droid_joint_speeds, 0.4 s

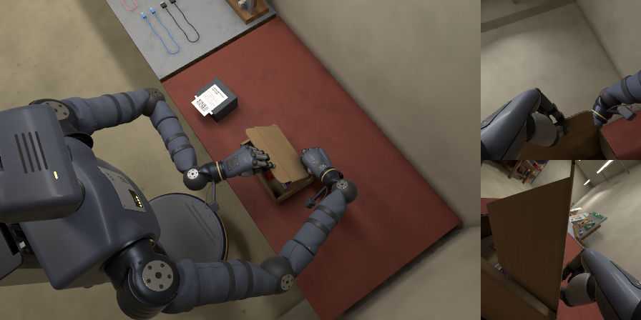R joints 47 30 -45 56 106 -67 -91, 618 -157 53, 16 33 -93, 4 94 34, 0, tips 15 37 125, 16 56 126, 6 43 74, -10 41 66, -21 39 60. L joints 46 12 -90 113 -44 -76 95, 472 -133 215, 72 -42 -55, -58 5 -81, 0, tips 16 -40 124, 17 -52 125, 7 -44 68, -10 -40 60, -21 -40 54. Torso joints 712. Base. Camera 263 -318 1115, 16 27 -95, 80 -60 -4

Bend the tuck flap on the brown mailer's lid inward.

[0.01, -0.01, 0.00, -0.04, 0.00, -0.01, -0.02, 1.00, 0.000, 0.000, 0.000, 0.000, 0.000, 0.000, 0.000, 0.000, 0.000, 0.000, 0.000, 0.000, 0.000, 0.000, 0.000, -0.10, -0.02, -0.28, -0.44, -0.87, 0.01, 0.50, 1.00, 0.000, 0.000, 0.000, 0.001, -0.002, 0.000, 0.000, -0.003, -0.007, 0.000, -0.002, -0.004, -0.001, -0.004, -0.008, 0.000, 0.000, 0.000, 0.000]
